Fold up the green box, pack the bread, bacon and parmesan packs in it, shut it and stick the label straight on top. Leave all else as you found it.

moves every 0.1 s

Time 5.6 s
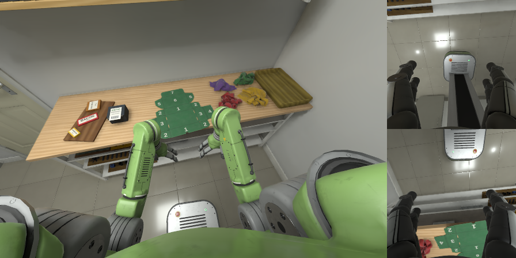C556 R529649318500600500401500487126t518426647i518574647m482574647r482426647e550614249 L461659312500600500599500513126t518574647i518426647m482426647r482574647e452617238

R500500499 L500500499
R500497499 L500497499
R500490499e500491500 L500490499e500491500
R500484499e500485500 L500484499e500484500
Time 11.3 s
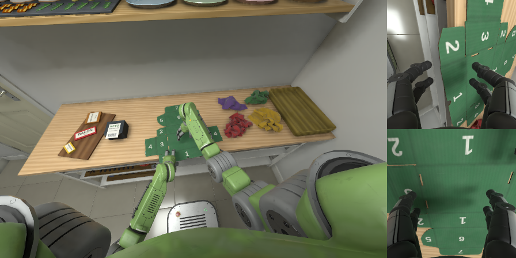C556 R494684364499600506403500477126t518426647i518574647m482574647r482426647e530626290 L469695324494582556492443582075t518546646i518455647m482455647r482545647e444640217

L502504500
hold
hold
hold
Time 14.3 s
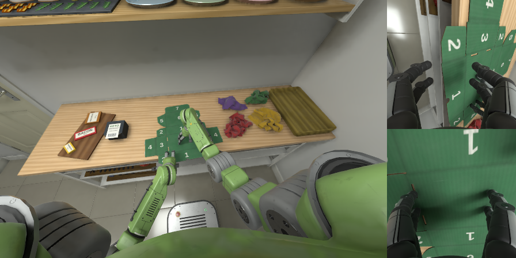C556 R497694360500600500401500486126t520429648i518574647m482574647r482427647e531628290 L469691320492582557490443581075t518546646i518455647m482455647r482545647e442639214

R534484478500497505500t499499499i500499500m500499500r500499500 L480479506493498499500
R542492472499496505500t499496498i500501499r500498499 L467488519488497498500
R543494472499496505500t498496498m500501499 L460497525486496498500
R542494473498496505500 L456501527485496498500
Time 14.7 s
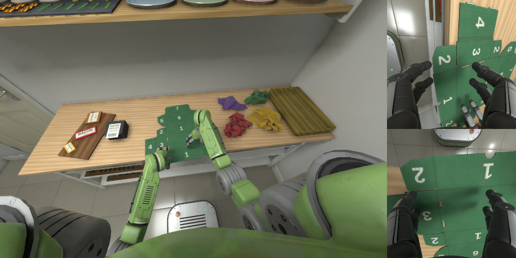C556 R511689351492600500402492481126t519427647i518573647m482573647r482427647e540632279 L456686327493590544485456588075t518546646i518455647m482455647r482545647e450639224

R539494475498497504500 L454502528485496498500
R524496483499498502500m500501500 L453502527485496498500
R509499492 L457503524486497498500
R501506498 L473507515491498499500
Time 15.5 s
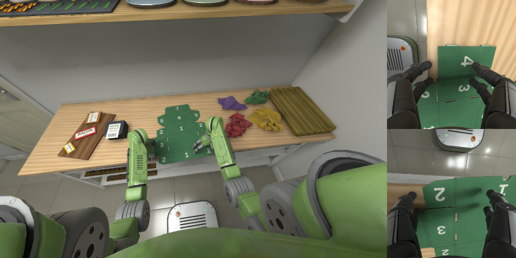C556 R522693343489599498403488478126t518426646i518574647m482574647r482426647e546635269 L435693338496598520478480596075t518546646i518455647m482455647r482545647e450639249

R491505495 L511505501
R491501492500502501500 L507503502500502500500
R495500488500505501500 L501503503500505500500
R497500485500506500500 L498502503501506500500
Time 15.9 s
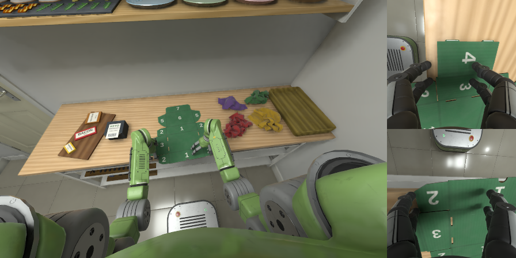C556 R519694341488599498403488481126t518425646i518574647m482574647r482424646e545636267 L438694340496598520482480596076t518546646i518454646m482454646r482545647e450639251

R498499486500506500500 L498502502501506500500
R501496491t501502501 L495499500
R505492497r500503501 L492495499
R505488500t500501501r500501501 L494488499i500501500
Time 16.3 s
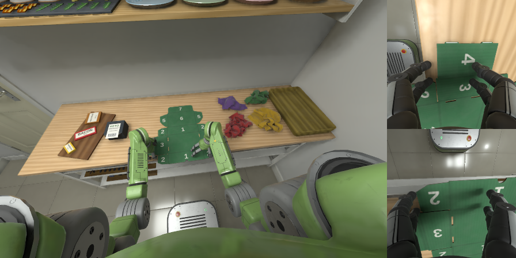C556 R519693337488599499402488486126t519426646i518574647m482574647r482426646e546636263 L436694340497598520487480597076t518546646i518454647m482454647r482545647e449638252

R503486500 L498484499
R501489499 L500488499
hold
Rt500499500
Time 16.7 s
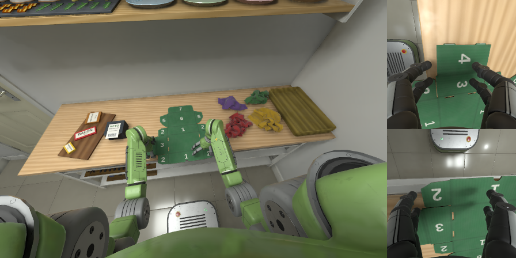C556 R520689337488599499402488486126t518427647i518574647m482574647r482426647e546635263 L435689340497598520487479597075t518546646i518455647m482454647r482545647e450638252

hold
hold
R500500499500501500500
R493501505500501499500 L510499494503500501500
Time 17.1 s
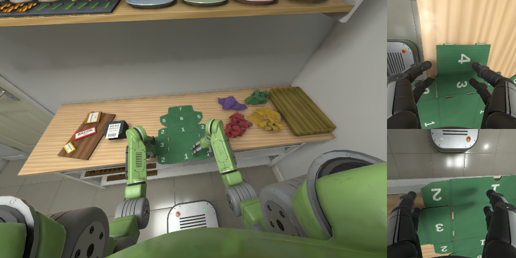C556 R520689337488599499402488487126t518426647i518574647m482574647r482426647e547635263 L435689340497598520487479597075t518546646i518455647m482454647r482545647e450638252

R481504517501500497500 L528497484508500501500
R471505526502499496500 L541496477512500502500
R468506528502499496500 L545496475513500502500
R467507528502499496500 L545497475513499501500
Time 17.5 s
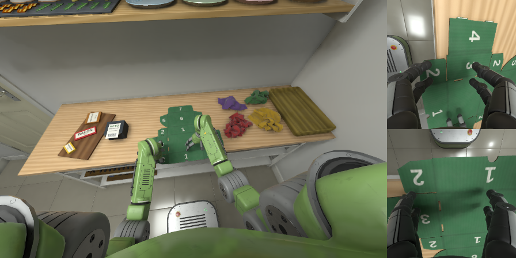C556 R508692348494600500401494486126t518426647i518574647m482574647r482426647e541634274 L451687332494593536487463592075t518546646i518455647m482454647r482545647e452640235

R467507529502500496500 L545497476513499501500
R470507527502500496500 L540502479512500501500
R474509523501500497500 L532510484511500501500
R483512515500499498500 L523520490509500500500
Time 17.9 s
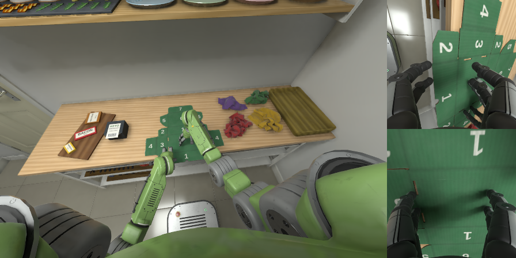C556 R497696359500600501401500485126t518425647i518574647m482574647r482426647e532630288 L467689325491586551487448585075t518546646i518455647m482454647r482545647e447640221

R492514507 L517527494508500500500
R499513501500500500500r500501500 L511524500506501500500
R502513498t500502500 L503513510
R502513498t500503500 L498504518
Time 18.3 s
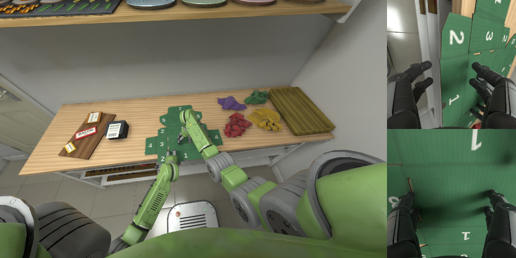C556 R495696362499600501401500485126t519424646i518575646m482574647r482424646e529629293 L470697328491582557488442581075t518546646i518455647m482454647r482545647e444641222

Rt500504501 L497502521
Rm500499500r500503501 L497494517
Rt499505502i500499501 L498480510
Rr500504501 L499471507
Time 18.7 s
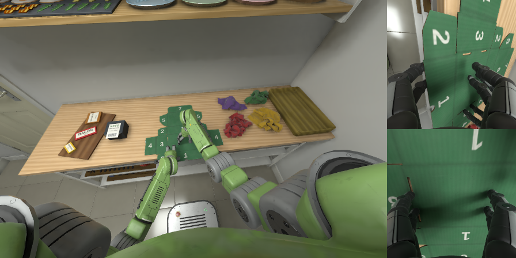C556 R495696361499600501401500485126t519424645i518575646m482574646r482424646e529629292 L469692333492582557488443581075t518546646i518454647m482454647r482545647e447642226

Rt499506502 L499469510
Rt499506503 L498470516i500501500m500501500
Rt499507503r500504502 L497473522m500502500
Ri500498501 L496479528i500504500m500504500
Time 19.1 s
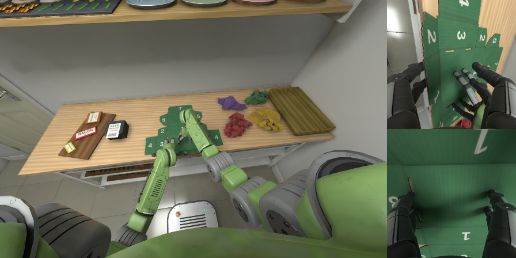C556 R495696361500600501401500485126t519424646i518575646m482575646r482425646e529628293 L468682339492582557488443581080t518546646i518450646m482450647r482545647e449641230

Rt499507503r500505502 L496486532i500506500m500506500
Rt499508503 L496494535i500507500m500508500
Rm500498501r500505502 L495502536i500508500m500508500
Rt499508503i500497501 L496506529m500508500
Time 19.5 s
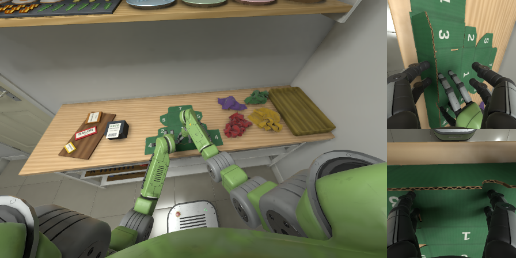C556 R495696362500600501401500486126t518424646i518575646m482575646r482426646e529628293 L466679350492582556488443581077t518546646i518452646m482452646r482545647e453641242

Li500507501
Rt499509503 L498501497499498499500m500508500
L497499479494494496500i500507500
Ri500496502m500497501r500505502 L493503467490492494500i500505500
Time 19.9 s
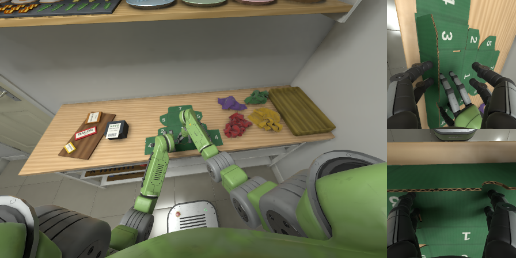C556 R495696361500600501401500486126t518425646i518576646m482575646r482426646e529628292 L465679348492586551482448584072t518546646i518458647m482457646r482545647e453641243

Rt499509503 L489511462489492494500
Ri500495502m500496502 L481515464491493495500i500498500
Rt499510503r500505502 L472512467494493496500i500496500m500499500
Ri500494502 L466508470497494497500i500495500m500496500
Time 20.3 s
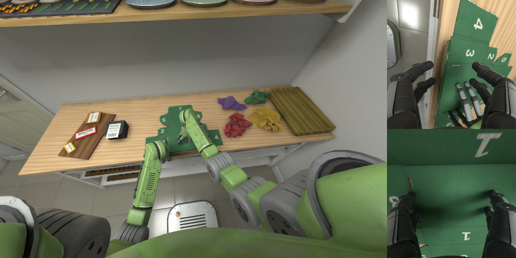C556 R495696361500600501401500485126t518426646i518575646m482575646r482426646e529628292 L456684333494591541470459586073t518546646i518457647m482459646r482545647e451640233

L463507472498495498500
L470505479499497499500m500496500
Rm500496502r500505503 L485503490m500498500
Ri500494503 L496501499
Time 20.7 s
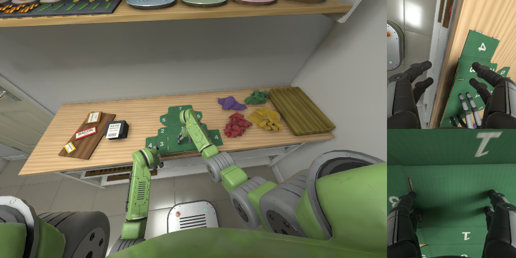C556 R495696361500600501401500486126t518426646i518575646m482575647r482425647e529628293 L447685325494591541466460585075t518546646i518455647m482455646r482545647e452639224

Rm500495502
Rt499509504i500493503r500506502
L500501501
hold
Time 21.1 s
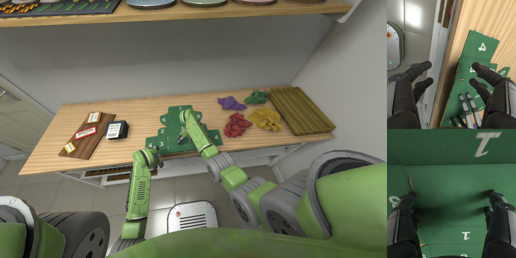C556 R495696361500600502401500485126t518426647i518575647m482574647r482426647e529628292 L447685325494591540466460585075t518546646i518455647m482455646r482545647e452639224

Rt500510503 L500502502
Rm500496501
hold
Rr500506502 L499500502
hold
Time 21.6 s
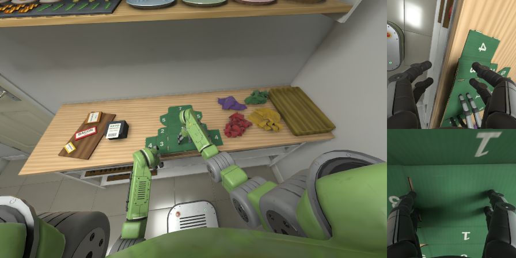C556 R495696361500600501401500485126t519426647i518575646m482574646r482426647e529628292 L447685325494591540467460585075t518546646i518455647m482455646r482545647e452639224

Ri500492503 L498501503
L490505511
Rm500495502 L481508520498500499500
Rr500506502 L480506528494497496500
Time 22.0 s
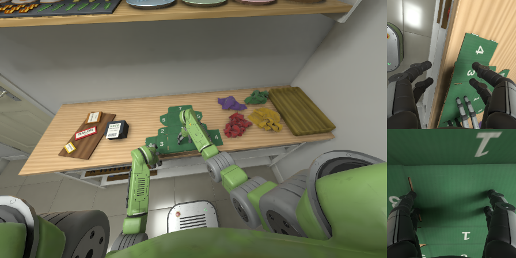C556 R495696362500600501401500485126t518426647i518575646m482574646r482426647e529628293 L443687329494592540466461586075t518546646i518455647m482455646r482545647e452640229

L484502532491495494500
L489499535488493494500
Rt499510503 L492498536487493493500
Ri500491503 L497499538489494493500
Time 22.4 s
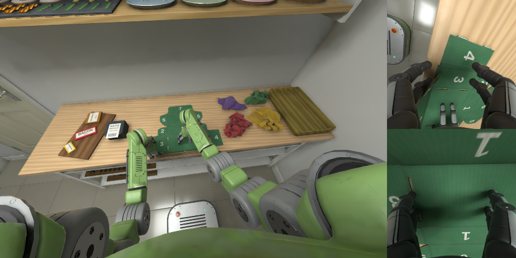C556 R495696361500600501401500485126t519426647i518575646m482574646r482426646e529628292 L438687342500597525456478587075t518546646i518455647m482453646r482545647e450639252

L502501537492495494500
Rr500507502 L511502533493496495500
L520500526494497496500m500503501
L528498516496500497500
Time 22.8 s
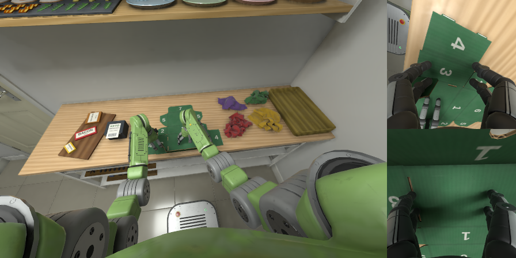C556 R495696361500600501401500485126t518425646i518575646m482574646r482426646e530628292 L442688355507599514450491586075t518546646i518455647m482453646r482545647e448634271

Rt499511503i500491503 L533497505497504498500m500503501
L534498494498508499500
Rr500507503 L533499487499511501500
Ri500490503 L530503481501513501500
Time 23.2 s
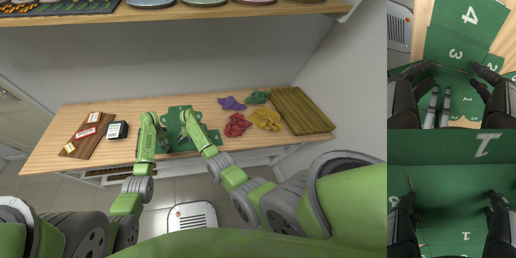C556 R495696361500600501401500485126t518426646i518575646m482574646r482426646e529628292 L456687353509599510459494591075t518546646i518455647m482456647r482545647e451633271

L525506479501514501500m500500499
L514506484501510501500m500499499
Rr500508503 L505503495500504500500m500497499
Ri500490504m500494502
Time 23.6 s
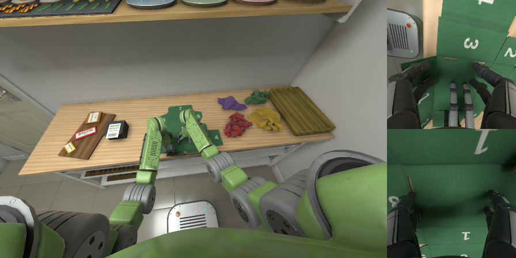C556 R495696361500600501401500485126t518426646i518575646m482574646r482426646e529629292 L462688348508599510472492596075t518546646i518455647m482458646r482545647e453635265

Rt499512504 L499501501m500496500
R502511496 L498500501500499499500m500496500
R501503493i500489504 L490498507499493498500
R500495488 L480496513498486496500
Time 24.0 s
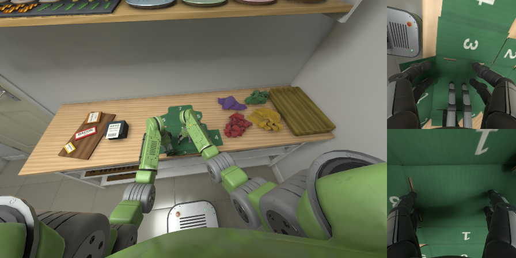C556 R495696360500600501401500485126t518428647i518573647m482573647r482428647e529629291 L461688348510599510468494595075t518546646i518455647m482454646r482545647e453635266

R498494477 L474494516497482495500m500498500
R497497469t501503501i500496501m500501500r500500501 L474493515497481494500
R498500467t501493498i500506498m500504499r500495498 L475492513498481494500m500501500
R499501470t501490497i500509497r500494498e506504480 L477493511498481495500
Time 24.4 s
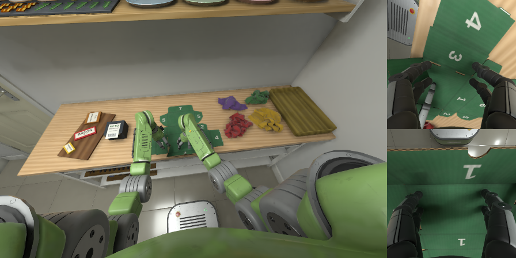C556 R494695349500600501401500485114t518435650i518566649m482571648r482431649e533632280 L451686354516598509444502583075t518546646i518455647m482453646r482545647e449632271

R502501471t500491497m500503499 L480495502497482495500
R504501469499501500500i500505498r500497499 L485497492496483493500
R505501467t500498499i500503499 L489500486495484492500
R505501466 L492500485494484491500
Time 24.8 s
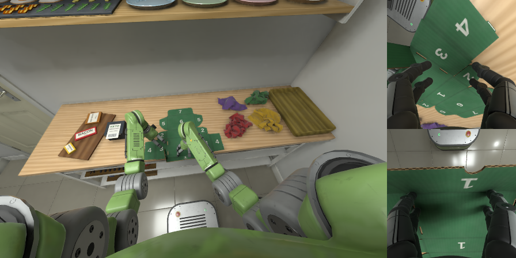C556 R495695337500600501401500486126t518426647i518574647m482573647r482426647e537635271 L444685353523597508426512566075t518546646i518455647m482454646r482545647e445632272

R505501466 L496503484494485490500
R504501466 L498504484494485490500
R504501467 L499504485493485490500
R505501473i500499500 L499504487493487490500
